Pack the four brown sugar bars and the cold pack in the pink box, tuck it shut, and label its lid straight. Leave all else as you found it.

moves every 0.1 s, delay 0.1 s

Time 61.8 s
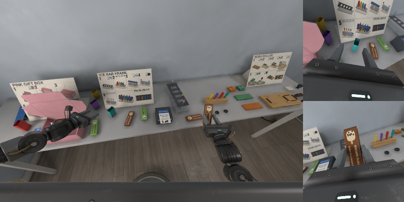C550 R582634336499515599600500501046e618625217 L405644348529550581594502465058e346585243 E500550

R501500499 B497500433
L501500500 B496500427
B496500422
R501499500500501500500 B496500420
B496500417
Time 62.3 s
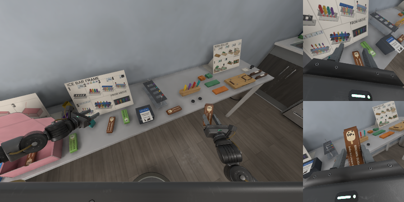C550 R583634336499515599600500501046e618625218 L406644348529550581594503465058e346586242 E500550

L500500501 B496500415
B496500413
R500500499 B496500414
B496500415
B496500417
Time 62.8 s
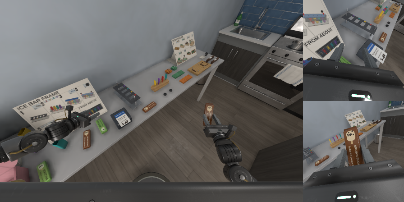C550 R583634336500515599600500500046e618625218 L406644348529550581594502465058e346586242 E500550

B496500419
B496500424
B497500429
B497500434
L499500499 B497500440
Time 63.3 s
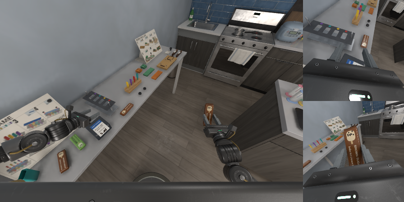C550 R583634336500515599600500500046e618625217 L406644348529550581594503465058e346586243 E500550

B497500447
R499499500 B498500454
B498500464
B498500472
R499500501 L499500500 B499500481
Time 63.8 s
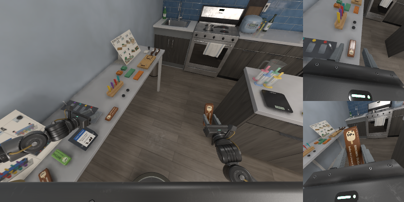C550 R582634336500515599600500500046e617625216 L405644348529550581594503465058e346586245 E500550

L499500499 B500500489
R499500501500499500500 L498500499
hold
hold
hold
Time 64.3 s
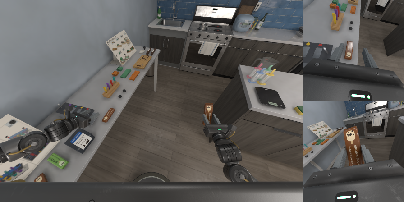C550 R582634336499515599600500501046e618625215 L405644348529550581594502465058e346585246 E500550

hold
L503510509494499502515
L505520519488499504500
L507526526484499505500
L507528527483499505500
L507527526483498505500
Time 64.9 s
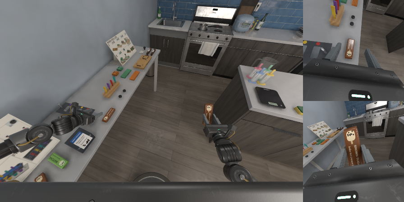C550 R582634336499515599600500501046e618625215 L407650353526561575594502465073e350590253 E500550

L508527525483498505500
L507529524483499506500
L507532523484499505500
L505535517487499504500
L504535511491499503500
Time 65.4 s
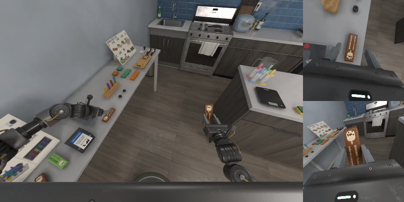C550 R582634336499515599600500501046e618625215 L410665366519581556594500467073e362599275 E500550

L502525504
L500511501
hold
hold
hold
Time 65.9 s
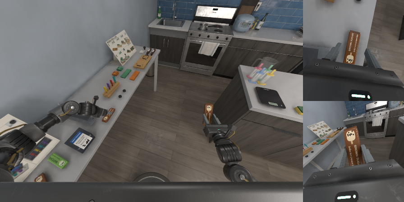C550 R582634336499515599600500501046e618625215 L411674369517585550595500468073e368602281 E500550

hold
hold
L501499500
hold
hold
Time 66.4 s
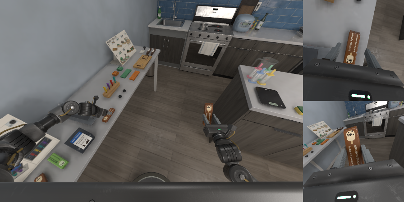C550 R582634336499515599600500501046e618625215 L411674368517585550595500468073e368602280 E500550

hold
L500511500
L500523500
L500531499
L499528500
L500518500
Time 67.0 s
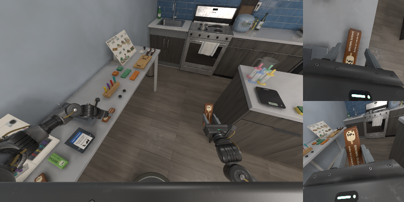C550 R582634336499515599600500501046e618625215 L411681369517585550595500468073e371605280 E500550

L500508500
hold
L500500500500500500469
hold
hold
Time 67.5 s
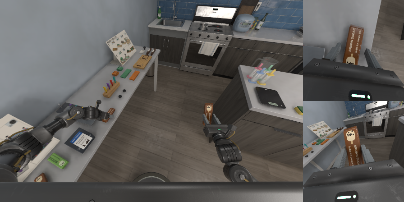C550 R582634336499515599600500501046e618625215 L411686369517585550595500468073e372607280 E500550

L500499500
hold
hold
L500496500
L500480500500500500495e492489502
